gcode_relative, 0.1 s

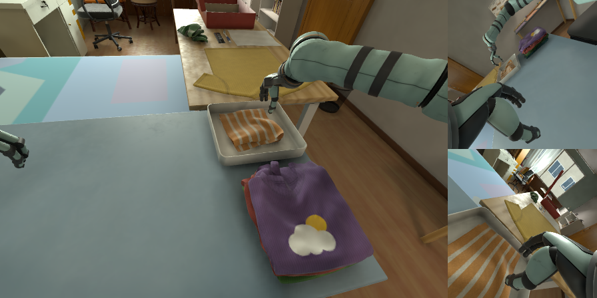R 712 -262 876, 2 0 -100, 100 0 2, 46, tips 13 10 104, 18 69 105, 4 69 105. L 520 289 922, 0 0 -100, -26 97 0, 50, tips 12 -8 104, 18 -71 105, 4 -70 106. Base. Head -12 28. Camera 254 -18 1201, 66 -18 -73, -20 -98 7

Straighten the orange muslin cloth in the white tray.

T1 G91 G1 X-4.3 Y-3.4 Z-2.9 A0.0 B0.0 C0.0 S46.2
